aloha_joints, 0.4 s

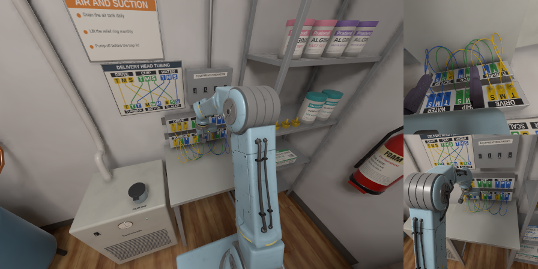R joints 7 23 9 98 -20 57 -12, 585 -6 276, 17 0 -99, 0 100 0, 72. Torso joints 532. Camera 24 160 735, 77 -23 -59, -29 -96 0
[0.128, 0.410, 0.155, 1.711, -0.346, 0.998, -0.209, 0.99, 0.532]

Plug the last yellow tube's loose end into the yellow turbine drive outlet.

done
